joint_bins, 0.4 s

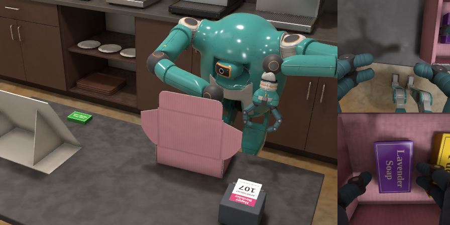R joints 107 24 -75 75 -99 86 -25, 531 59 34, 6 -1 -100, 14 -99 1, 66, tips 0 -42 146, 12 41 147, -12 42 147. L joints 100 84 -66 132 -96 82 -11, 448 220 139, 27 -1 -96, 9 -100 3, 53, tips 0 36 132, 12 -34 134, -12 -34 134. Torso joints 402. Base. Camera 1756 504 910, -79 -39 -48, -45 89 1

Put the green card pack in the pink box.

146 135 139 132 143 146 128 137 128 126 128 128 129 128 128 129 128 128 128 128 128 128 128 128 107 128 128 128 128 128 128 128 128 128 128 128 128 128
